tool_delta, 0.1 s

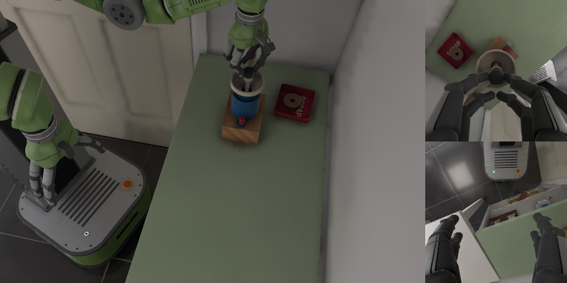R -302 681 365, 0 100 0, 53 0 85, 126, tips 18 -74 147, 18 74 147, -18 74 147, -18 -74 147. L 80 685 669, 0 100 0, -87 -1 -50, 22, tips 19 19 146, 18 -19 146, -18 -9 143, -18 8 143. Base. Camera 918, 0 84 54, 100 0 0

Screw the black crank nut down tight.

R500500500500500500500 L502493500500500547485t500494498i500509497m500497501r500503501
